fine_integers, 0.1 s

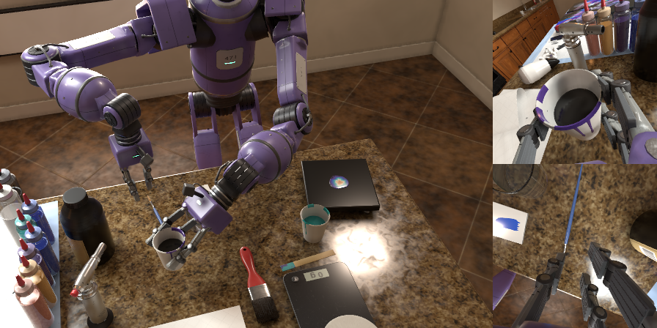R 467 -342 114, 0 0 -100, 24 -97 0, 32. L 727 -296 128, 35 -81 -47, -93 -34 -11, 63. Camera 1457 -260 1042, -72 16 -67, 24 97 -3
46697,-34237,11406,-31176,-3831,5,3173,72699,-29617,12816,18602,-13977,12140,6251

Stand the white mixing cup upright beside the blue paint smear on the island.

46691,-34217,11410,-31181,-3828,3,3172,71529,-28305,15312,18532,-14040,12098,6106
